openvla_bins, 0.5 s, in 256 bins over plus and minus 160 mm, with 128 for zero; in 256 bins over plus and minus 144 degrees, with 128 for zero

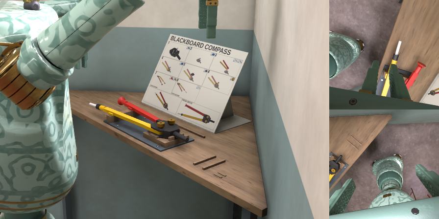R 99 -192 1177, -1 94 34, 8 34 -94, 110. L -301 -161 1804, -1 94 33, 72 -23 66, 20. Base. Camera 662, 0 -94 -34

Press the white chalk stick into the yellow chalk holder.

done
